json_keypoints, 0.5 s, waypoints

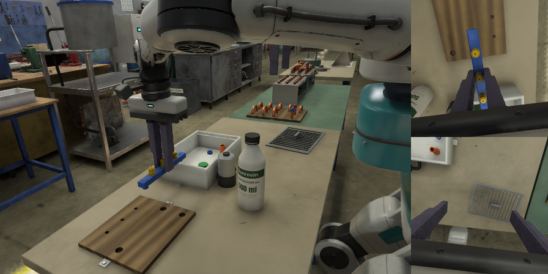R 381 -221 274, 0 0 -100, 0 -100 0, 128. L 525 242 107, 0 1 -100, 100 2 0, 19. Base. Camera 133 704 409, 47 -80 -37, -87 -49 -5
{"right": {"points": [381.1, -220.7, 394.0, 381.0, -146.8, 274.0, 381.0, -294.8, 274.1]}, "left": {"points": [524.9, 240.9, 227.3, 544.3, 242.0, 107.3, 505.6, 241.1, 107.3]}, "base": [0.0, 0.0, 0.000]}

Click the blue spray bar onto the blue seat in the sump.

{"right": {"points": [381.0, -220.9, 394.0, 381.0, -146.9, 274.0, 381.0, -294.9, 273.9]}, "left": {"points": [542.7, 119.9, 232.6, 552.7, 120.5, 112.6, 532.7, 120.0, 112.7]}, "base": [-0.1, 0.0, 0.000]}
